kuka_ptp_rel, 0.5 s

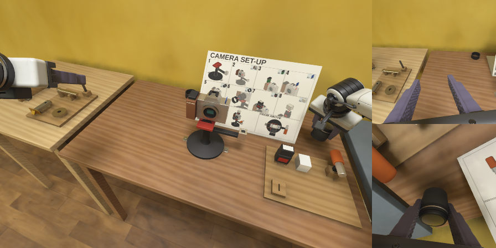R joints 75 42 -85 53 -124 67 -104, 660 -498 63, 32 -39 -87, 83 56 5, 55. L joints 39 64 -17 129 -132 82 42, 544 331 323, 83 0 -56, 1 -100 0, 61. Torso joints 363. Base. Head 3 44. Camera 152 4 556, 72 4 -69, 6 -100 0

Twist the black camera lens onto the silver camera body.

R: PTP_REL {A1 4.62, A2 2.96, A3 4.51, A4 8.60, A5 4.56, A6 13.65, A7 18.26}
R: GRIP(45.1)
L: PTP_REL {A1 -0.05, A2 0.05, A3 0.05, A4 0.04, A5 0.02, A6 -0.03, A7 0.02}
